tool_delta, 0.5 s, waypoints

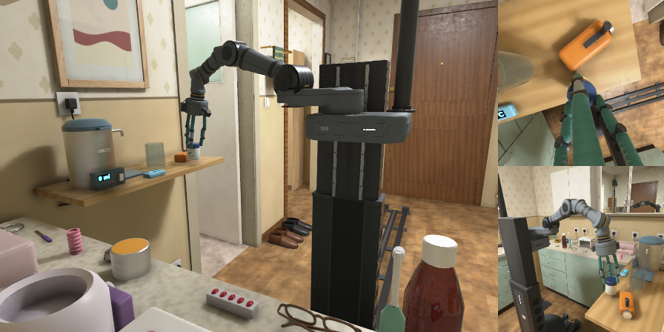R -262 200 1426, -17 98 12, 9 -10 99, 58. Camera 378, -1 22 98, 100 2 0

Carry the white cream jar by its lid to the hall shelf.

R498498512500500500485
